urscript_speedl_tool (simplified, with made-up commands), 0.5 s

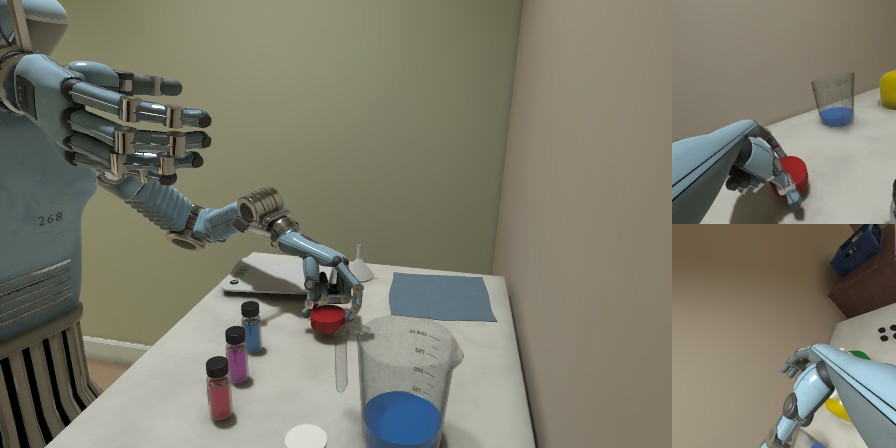R -148 48 484, 89 10 44, 42 20 -89, 108, tips 16 23 126, 25 155 127, 7 155 127, -11 156 122, -28 156 103. L -13 431 787, -8 91 -42, -94 7 33, 32, tips 17 -50 128, 16 -128 127, 6 -69 79, -9 -62 66, -20 -61 58. Camera 1224, 0 32 95, 100 0 0

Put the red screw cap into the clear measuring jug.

right: speedl(in_tool([0.000, 0.001, -0.001, 0.00, 0.00, 0.00]), a=5)
right: rq_move(0)
right: set_thumb([0.000, 0.000, 0.000])
right: set_index([0.000, 0.000, 0.000])
right: set_middle([0.000, 0.000, 0.000])
right: set_ring([0.000, 0.000, 0.000])
right: set_little([0.000, 0.000, 0.000])
left: speedl(in_tool([0.167, -0.109, -0.104, -0.07, -0.15, 0.26]), a=5)
left: rq_move(215)
left: set_thumb([0.000, 0.000, 0.000])
left: set_index([0.000, 0.000, 0.000])
left: set_middle([0.002, 0.000, -0.003])
left: set_ring([-0.002, -0.002, -0.003])
left: set_little([-0.002, 0.000, -0.004])
